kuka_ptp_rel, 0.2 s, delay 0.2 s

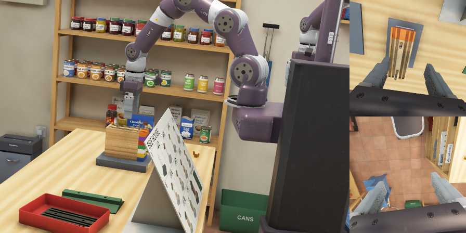R joints -24 -3 23 108 0 52 24, 345 -59 356, 0 0 -100, 0 100 0, 94. L joints 64 30 24 90 0 35 18, 247 564 205, 0 1 -100, -99 16 0, 72. Torso joints 893. Base. Camera -1407 432 611, 97 -2 -24, 1 -99 10

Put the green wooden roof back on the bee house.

R: PTP_REL {A1 0.12, A2 -0.03, A3 0.01, A4 0.03, A5 0.03, A6 -0.03, A7 -0.14}
L: PTP_REL {A1 7.14, A2 0.27, A3 1.15, A4 0.72, A5 -0.78, A6 -2.04, A7 -6.57}
